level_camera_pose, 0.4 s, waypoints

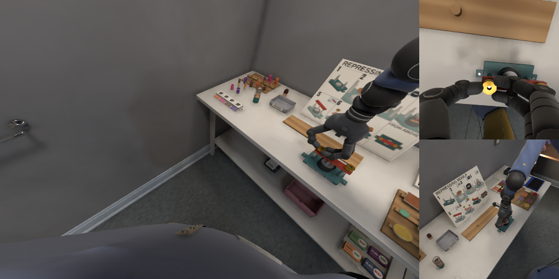R 450 469 328, 0 100 1, 63 0 -77, 16, tips 0 -22 158, 15 17 160, -15 16 160. Base. Camera 545, 0 77 63, 100 1 0
R612617332500600501563500423016t500500500i500500500m500500500 B500500500

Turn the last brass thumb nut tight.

R613617332500600500490500401001t500508496i500494497m500494497
